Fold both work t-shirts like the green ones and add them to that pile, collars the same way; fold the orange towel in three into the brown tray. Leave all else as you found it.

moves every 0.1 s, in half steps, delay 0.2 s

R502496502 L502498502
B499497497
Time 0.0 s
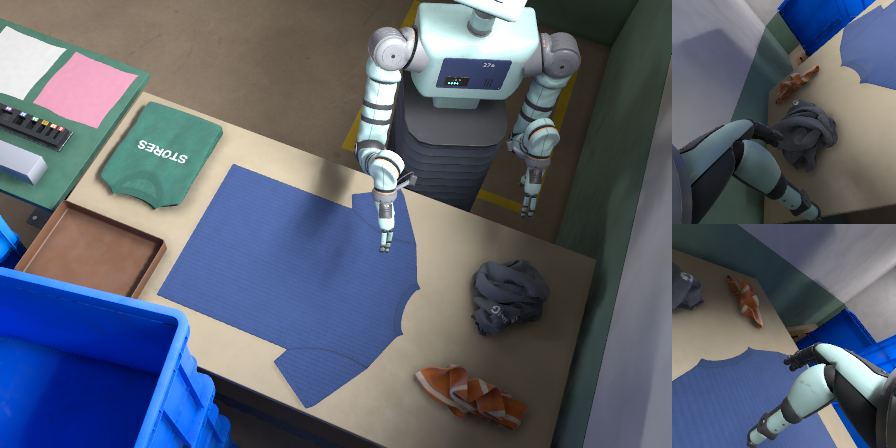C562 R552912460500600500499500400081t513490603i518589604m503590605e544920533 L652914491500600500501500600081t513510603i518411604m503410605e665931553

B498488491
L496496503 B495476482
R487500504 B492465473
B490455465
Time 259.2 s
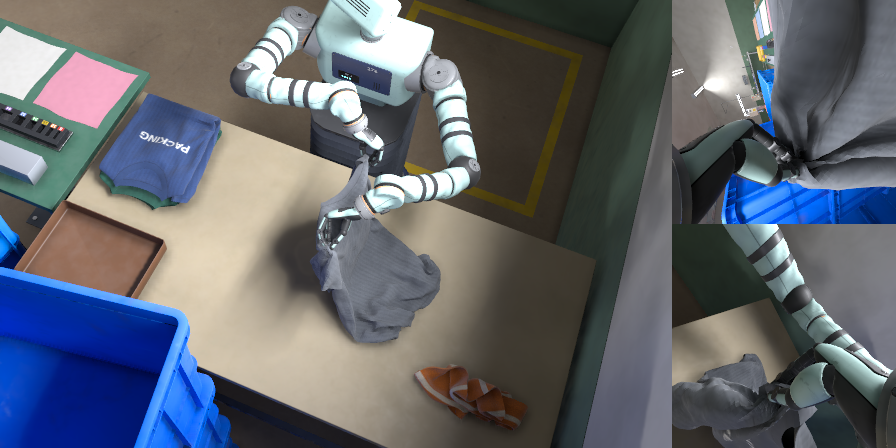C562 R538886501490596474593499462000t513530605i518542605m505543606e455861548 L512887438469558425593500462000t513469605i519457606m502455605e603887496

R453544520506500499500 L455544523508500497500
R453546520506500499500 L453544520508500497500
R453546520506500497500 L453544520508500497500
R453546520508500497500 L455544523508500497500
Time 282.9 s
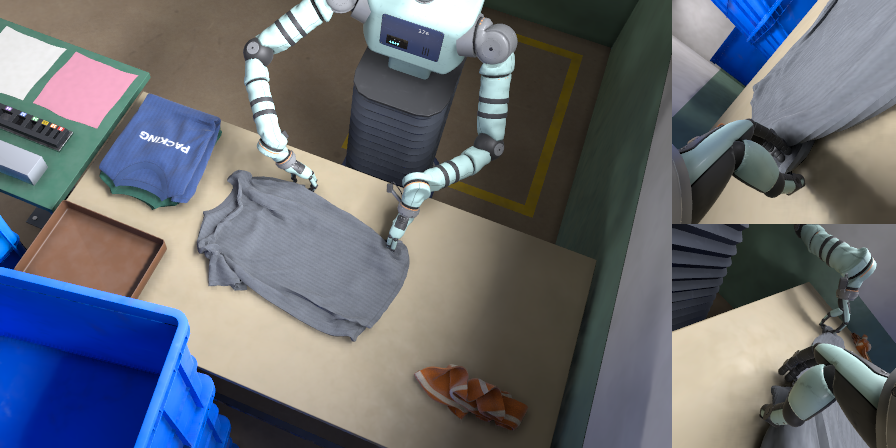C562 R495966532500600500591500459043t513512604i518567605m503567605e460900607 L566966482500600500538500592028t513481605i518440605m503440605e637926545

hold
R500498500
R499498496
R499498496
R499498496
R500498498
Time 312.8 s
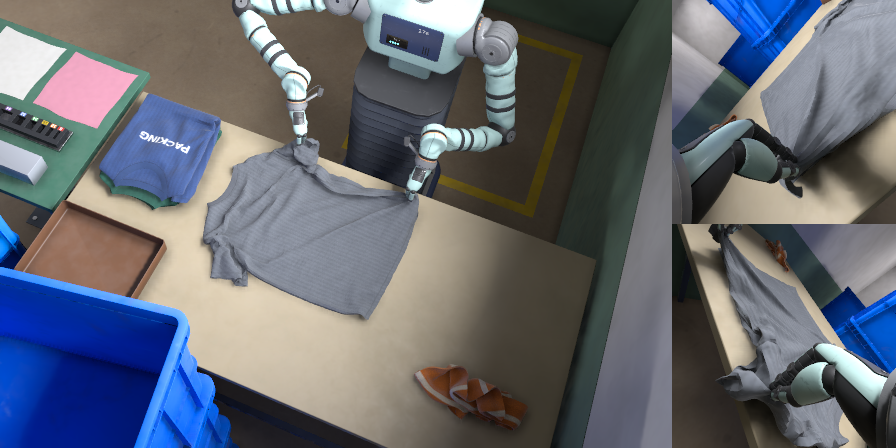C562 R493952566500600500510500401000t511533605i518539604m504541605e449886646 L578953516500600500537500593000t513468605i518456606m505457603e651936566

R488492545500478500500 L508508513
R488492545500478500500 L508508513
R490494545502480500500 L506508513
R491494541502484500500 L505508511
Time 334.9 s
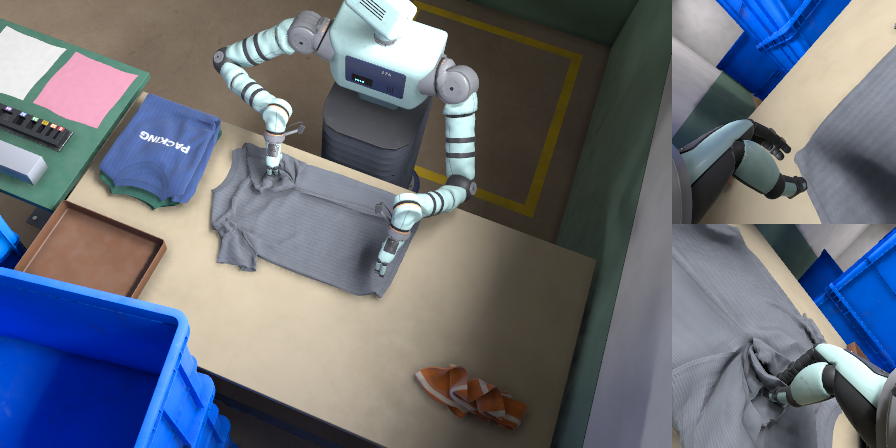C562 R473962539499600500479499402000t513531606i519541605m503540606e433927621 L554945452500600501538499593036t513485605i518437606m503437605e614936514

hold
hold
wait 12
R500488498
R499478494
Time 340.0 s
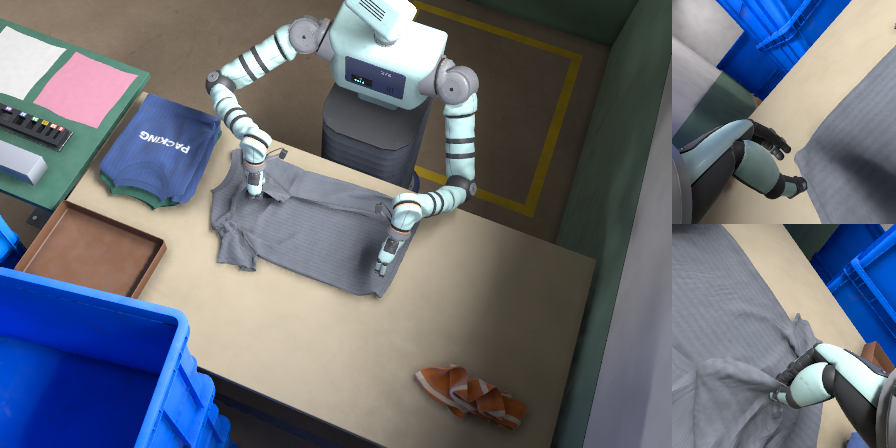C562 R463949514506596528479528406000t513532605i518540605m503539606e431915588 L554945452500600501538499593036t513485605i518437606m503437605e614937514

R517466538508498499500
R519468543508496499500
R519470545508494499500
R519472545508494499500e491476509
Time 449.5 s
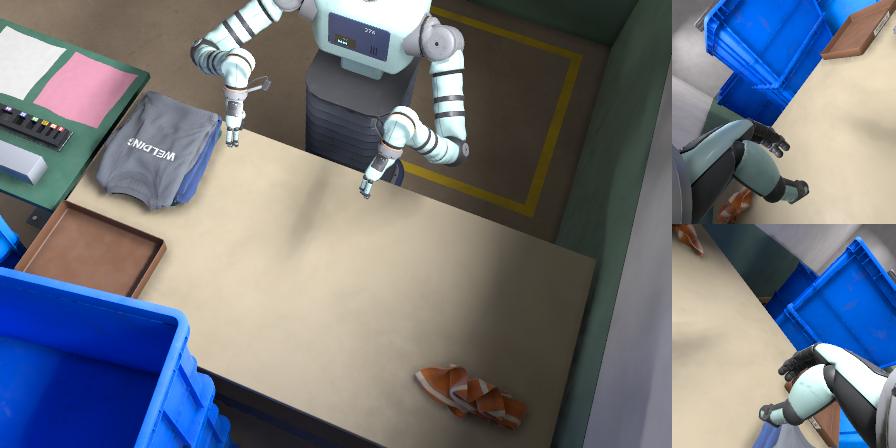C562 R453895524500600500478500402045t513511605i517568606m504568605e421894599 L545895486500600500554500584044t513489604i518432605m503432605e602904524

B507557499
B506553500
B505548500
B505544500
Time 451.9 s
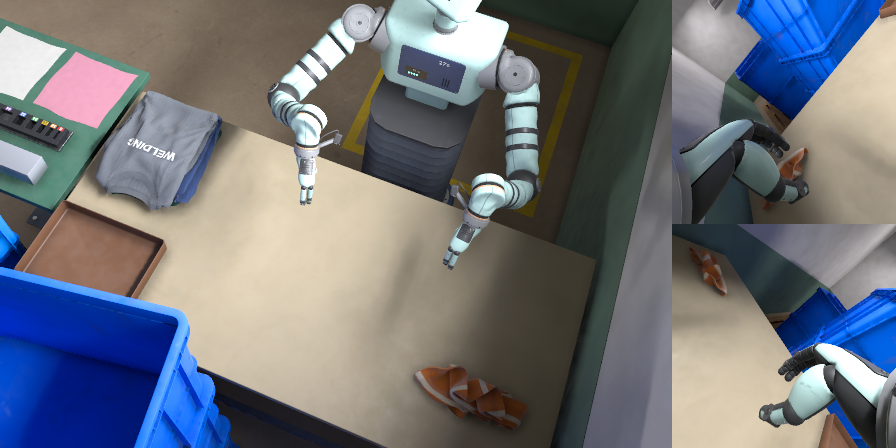C562 R499895480500600500489500401045t513511605i517568606m504568605e480894560 L592888432501600501546499589044t513489604i518432605m503432605e646893490

R497496455500492500500 L498478431498492502500
R499496460498492502500 L500480437498492500500
R500498466498492502500 L499482445498494500500
R499496474498494500500 L499484458496496500500
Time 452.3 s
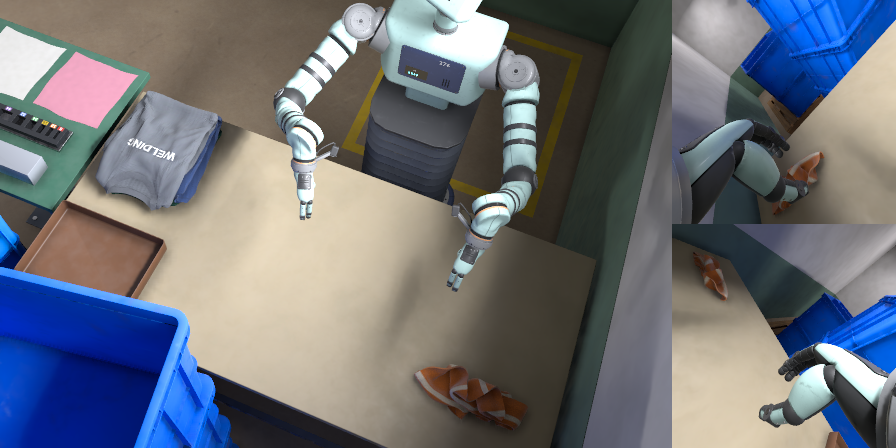C562 R499895470500600501496501400045t513511605i517568606m504568605e485891553 L592884416500600501541499591044t513489604i518432605m503432605e640882486

R500496482498496500500 L499488472496496500500
L499492488
hold
hold
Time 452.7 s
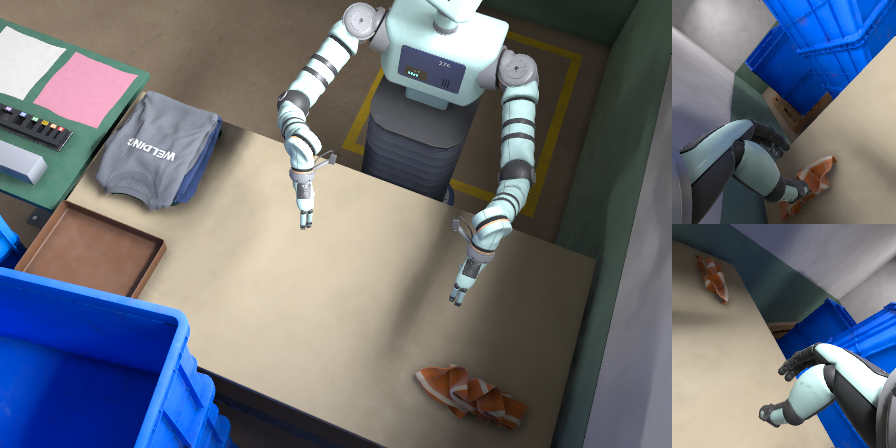C562 R499895464500600500500500400045t513511605i517568606m504568605e488889549 L592882407501600500538499593044t513489604i518432605m503432605e635873484

R500496502
hold
hold
L500500502
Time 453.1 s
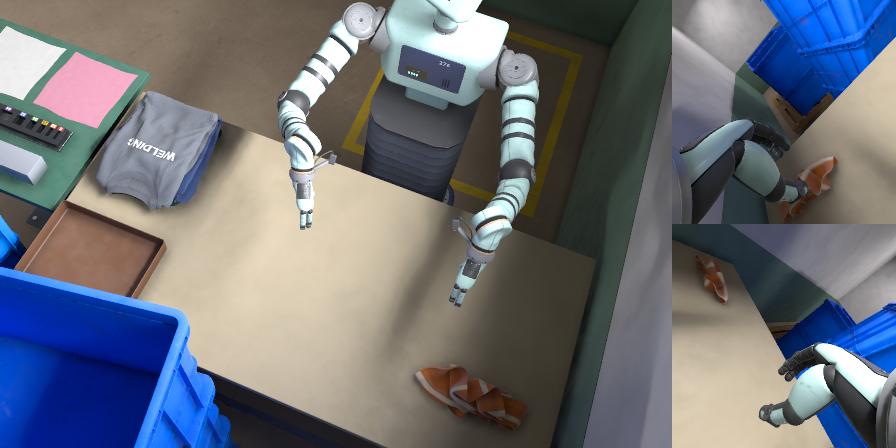C562 R498895464500600500500500400045t513511605i517568606m504568605e488888549 L592882407501600500538500593044t513489604i518432605m503432605e635872484

Re503504494 L500502502e492506499
R501494504 L501506504e492512497
Re501508490 L501512504e494518497
Re499508490 L502514502e495520495
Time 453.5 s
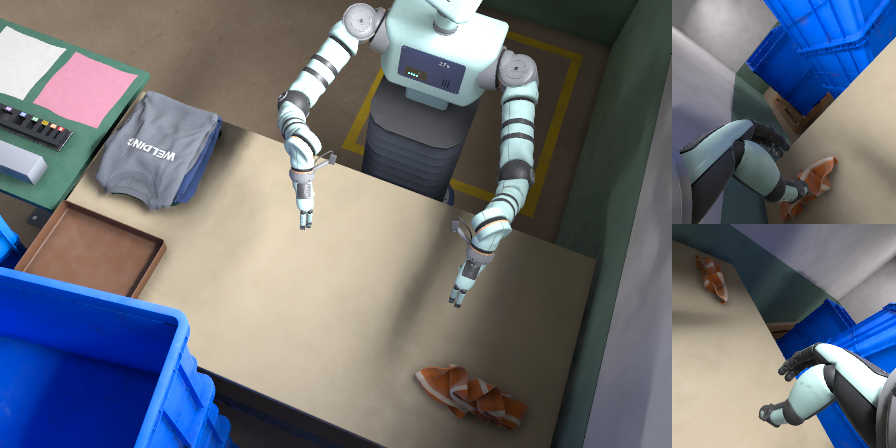C562 R499895464500600500500500400045t513511605i517568606m504568605e488889549 L591883407501600500538500593044t513489604i518432605m503432605e634873484

Re497510488 L502518502e495524495
Re496512487 L500522504e495528493
Re496512485 L500524504e497534494
Re494514483 L502528502502500500500e497538492
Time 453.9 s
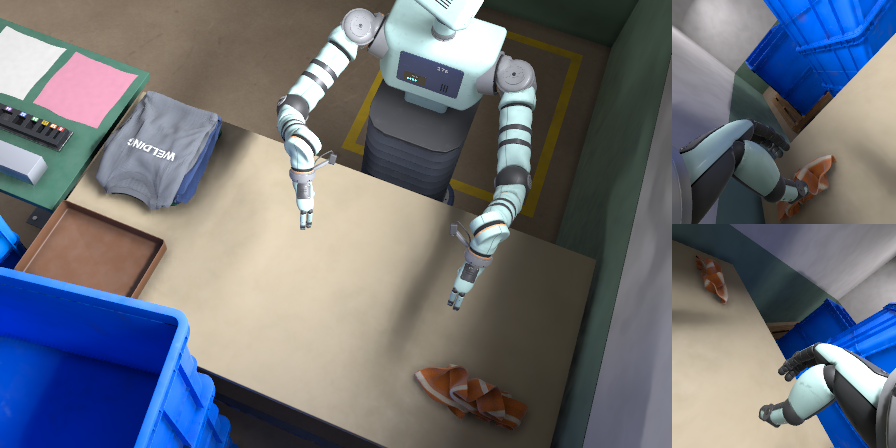C562 R499895464500600500500500400045t513511605i517568606m504568605e488891547 L591888407501600500538500593044t513489604i518432605m503432605e634879483

Re494514483 L502530502e495542489
R500494502e494516481 L501532504e497546490
Re494514481 L500534504e497550490
R501492504e492516481 L500538502e495552489
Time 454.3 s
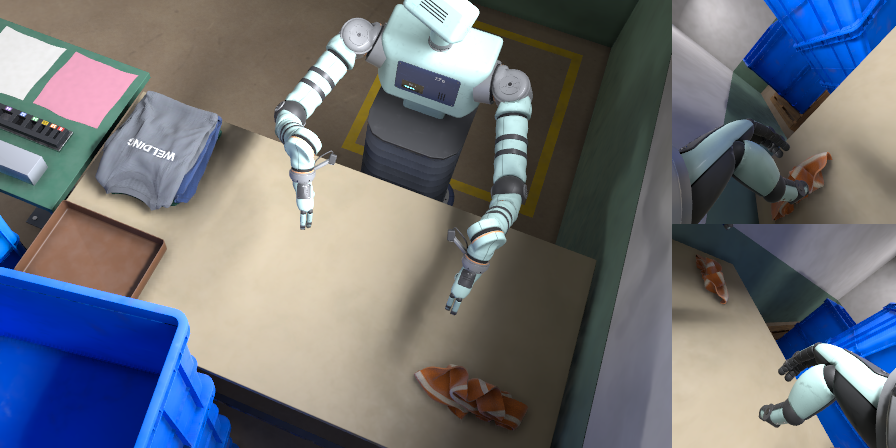C562 R498895463500600500500500400045t513511605i517568606m504568605e485896543 L591896407501600501538499593044t513489604i518432605m503432605e634891481

Re493516479 L501538504e496554487
Re493516479 L501538504e497556488
Re491514479 L500540502e497556488
Re490514481 L500542502e498556486
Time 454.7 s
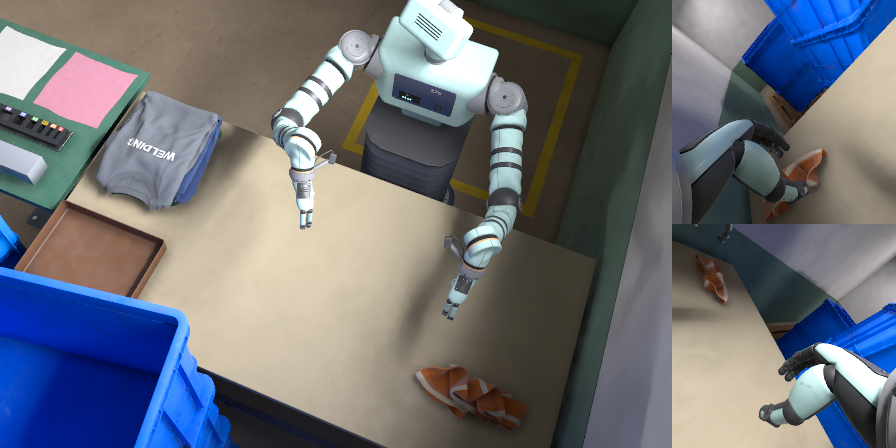C562 R498894464500600500500500400045t513511605i517568606m504568605e484898541 L591905407501600501538499593044t513489604i518432605m503432605e634900479

Re493514479 L501540504e498556486
Re493514479 L501540504e498556486
Re492512481 L501540504e496556485
Re492512481 L501538504e496554485
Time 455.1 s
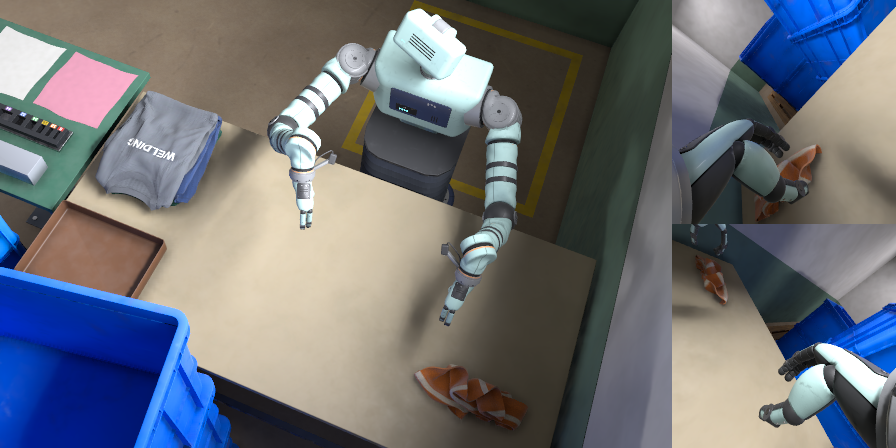C562 R498894464500600500500500400045t513511605i517568606m504568605e481902536 L591915407501600501538499593044t513489604i518432605m503432605e634913476

Re492512481 L500536504e498552484
Re492512481 L500536502e496552481
R502498502e492512481 L502534502e496552481
Re494512481 L501530504e496550481
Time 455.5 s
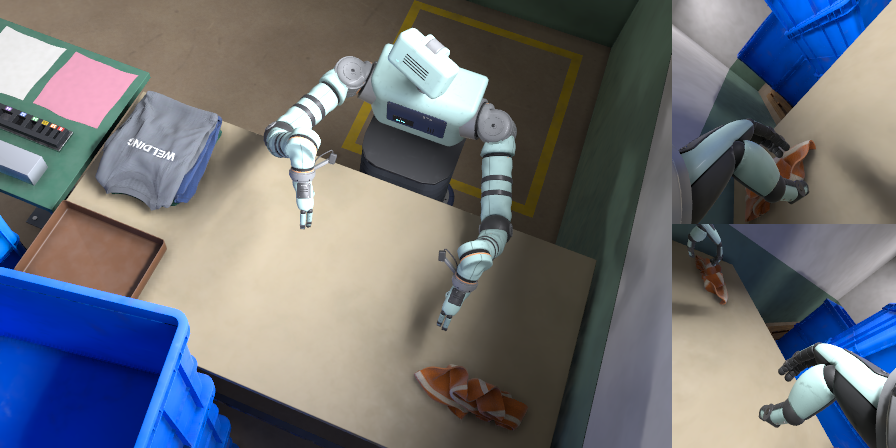C562 R498894464500600500500500400045t513511605i517568606m504568605e479904533 L591925407501600501538499593044t513489604i518432605m503432605e634926473

R501496504e496512481 L501526504e496546479
Re498512484 L501524504e500540482
Re500510486 L501520504e502534484
R500498504e499510488 L501516504e505526489
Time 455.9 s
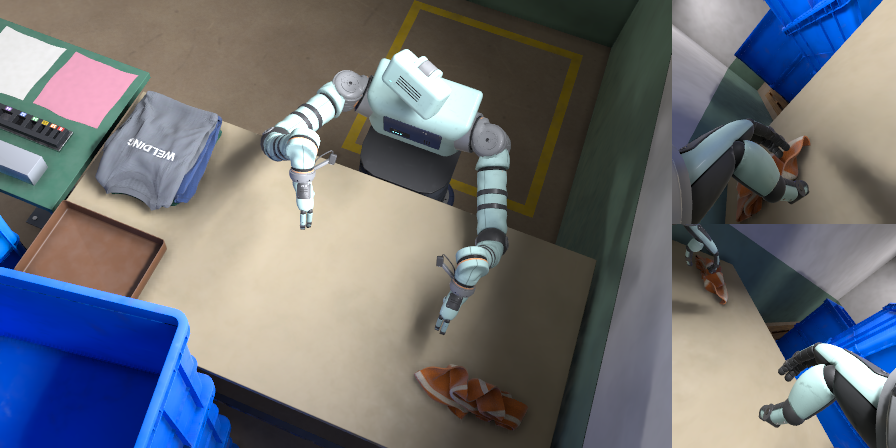C562 R499895464500600500500500400045t513511605i517568606m504568605e476906530 L591932407501600501538499593044t513489604i518432605m503432605e634938469

Re501512490 L501516506e505522491
Re503510490 L501510504e507516493
R502500502 L501508504e509510493
Le511506495
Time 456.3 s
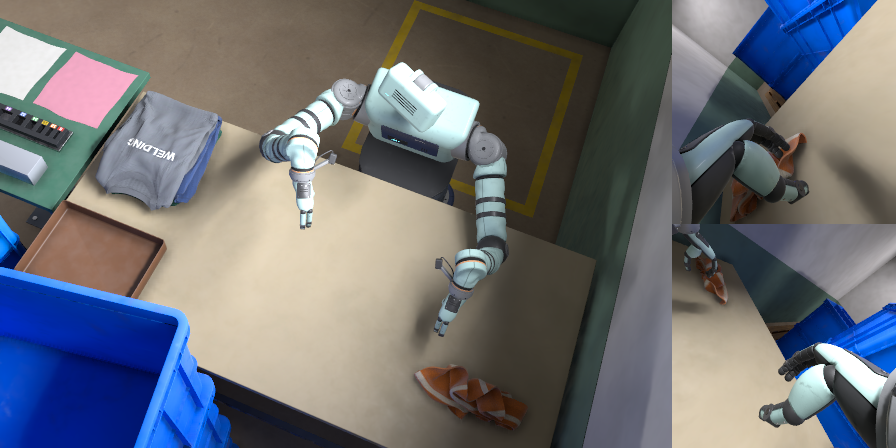C562 R498894464500600500500500400045t513511605i517568606m504568605e476907528 L592936407501600501538499593044t513489604i518432605m503432605e635944466

R500500502 L500500504498500502500
L500498504
L501498504500500500500e502496500
hold
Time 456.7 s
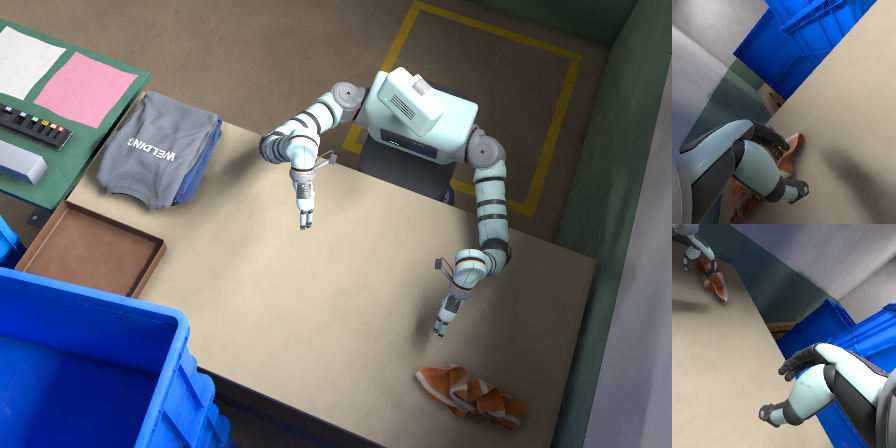C562 R499895464500600500499500400045t513511605i517568606m504568605e476907527 L591937407500600499538501593044t513489604i518432605m503432605e637945464

hold
hold
L500498502e512490497
Le539470495
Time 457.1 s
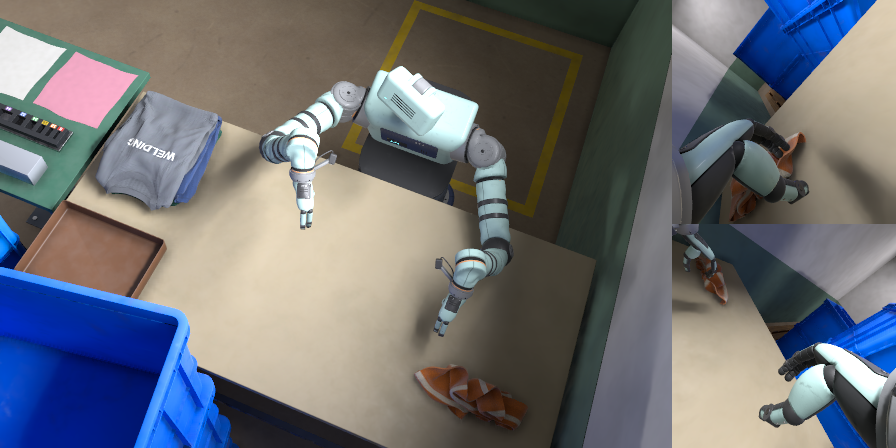C562 R499895464500600500500500400045t513511605i517568606m504568605e476907527 L592937407500600500538500593044t513489604i518432605m503432605e638945465

Le553456496
Le550450500
L500496504e544446501
Le538446503
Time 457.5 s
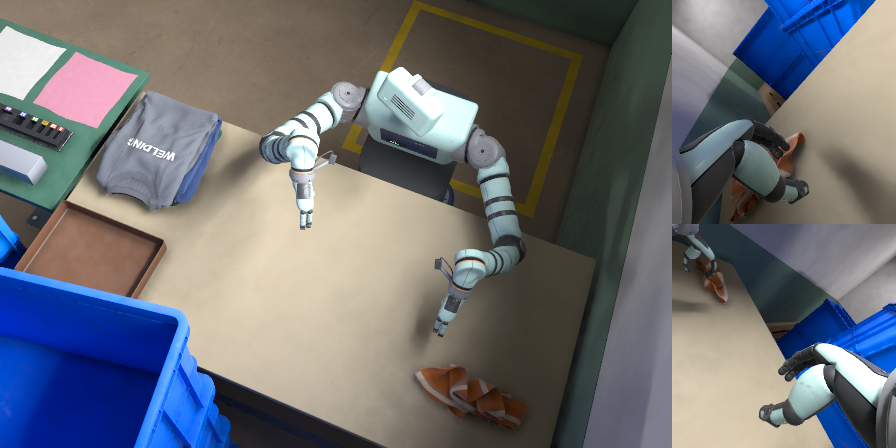C562 R499895464500600500499500400045t513511605i517568606m504568605e475907527 L592937407501600500537500593044t513489604i518432605m503432605e646939464

L502498502e526458503
Le512482503
hold
hold
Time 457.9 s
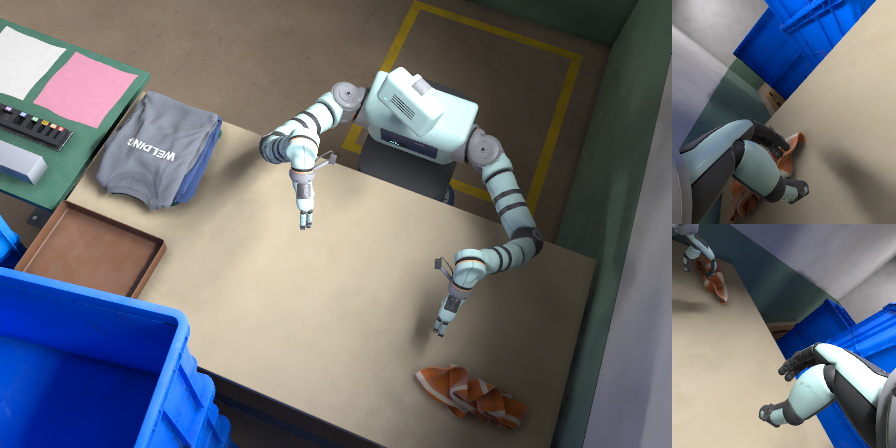C562 R499895464500600500499500400045t513511605i517568606m504568605e476907527 L592937407500600500537500593044t513489604i518432605m503432605e656927465

hold
R500502502e496498503 L500502502
R500518498e475486525 L498520500502500498500e499512494
R499536496502498500500e463488536 L498540500e503524488
R494546497e468500530 L498546498e508536485
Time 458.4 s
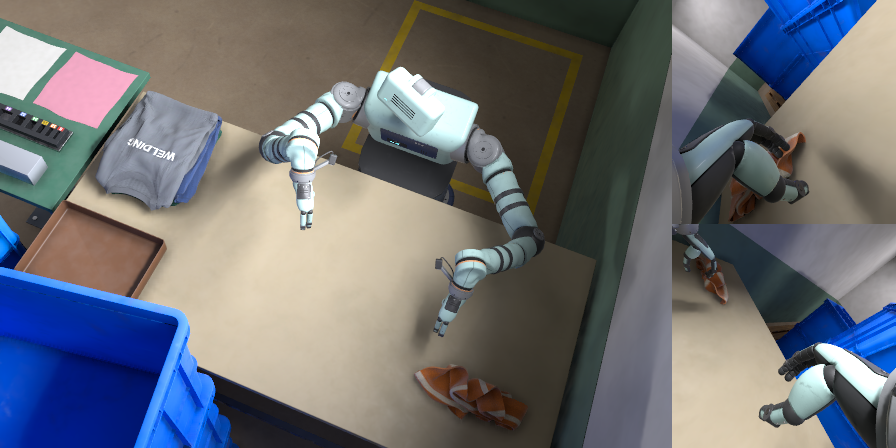C562 R499896463500600500500500400045t513511605i517568606m504568605e473906530 L592938407500600500538500593044t513489604i518432605m503432605e657927465

R498536502e477510519 L500536500e508536485
R501518508e486506514 L501516504e507524489
R506494515496500500500e494492515 L503492508498500502500e505502495
Re499490510 L503484510e502494500
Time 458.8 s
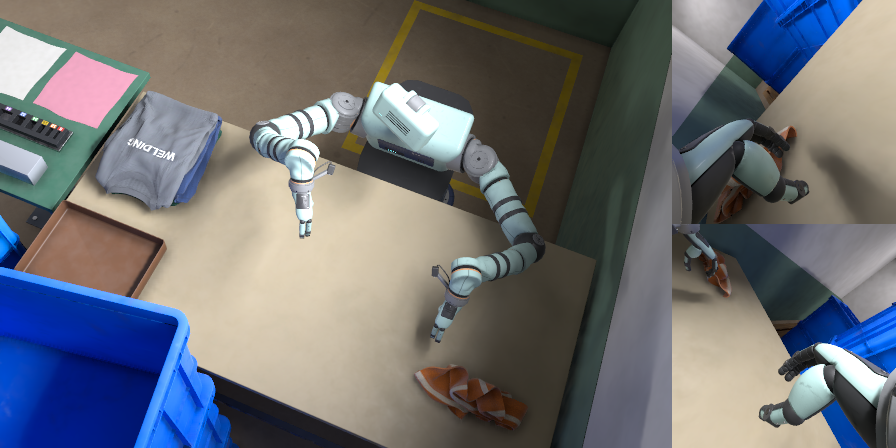C562 R498905462500600501500501400045t513511605i517568606m504568605e468906535 L591948406501600501537499593044t513489604i518432605m503432605e659933463

hold
hold
R498502498
L498500498t500501500i500499500m500499500
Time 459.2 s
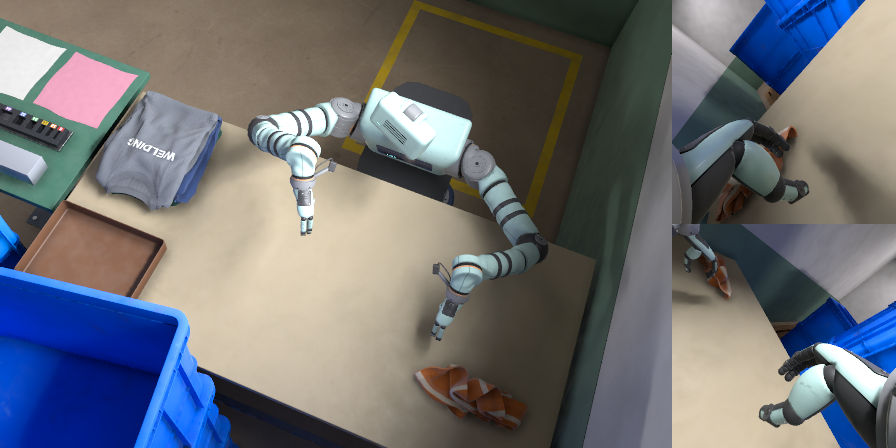C562 R499904464500600499500499400045t513511605i517568606m504568605e467904538 L592946408500600500537500593044t513489604i518432605m503432605e660932463

L495498489500504500500
L491498479498508502500
L485498462498512502500
L480500449498516502500
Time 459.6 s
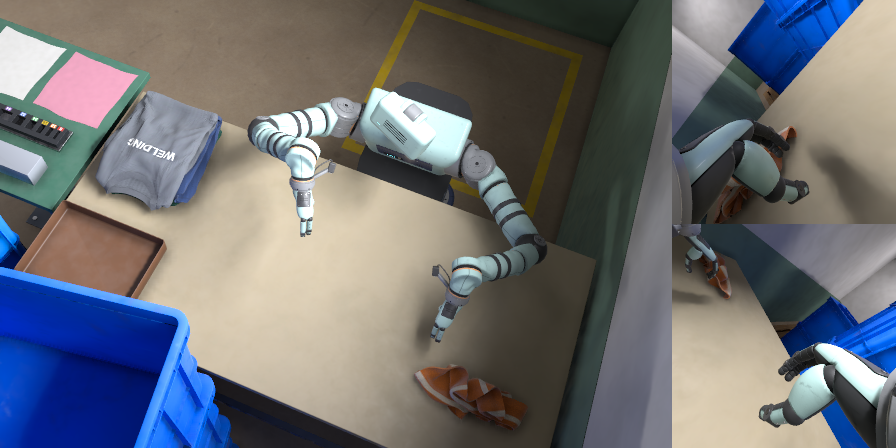C562 R499905464500600500500500400045t513511605i517568606m504568605e467904538 L591947406500600500539500592045t513489604i518432605m503432605e659933462

L479502445496520501500
L479504445494522503500
L480504449494520503500
L482506451496520503500
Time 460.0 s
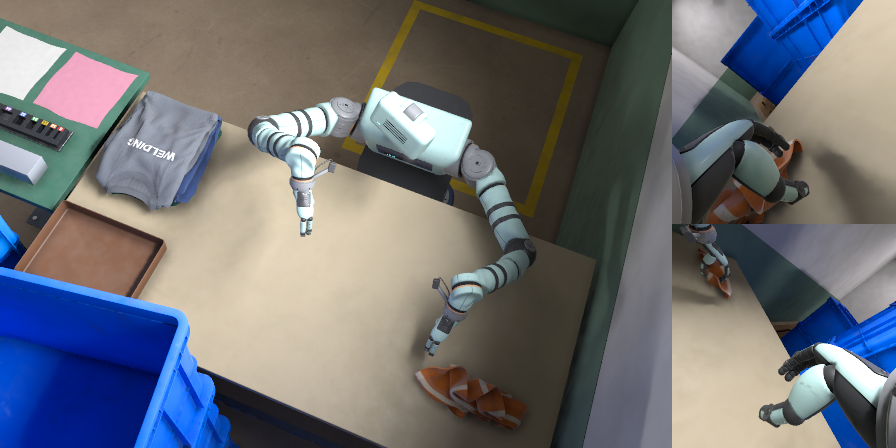C562 R499905463500600500500500400045t513511605i517568606m504568605e467904538 L587948395499600499549501587046t513490604i518432605m503431605e651935459

L483508456496522503500
L485512460496522501500
L488520466496518501500
L491530473496514501500
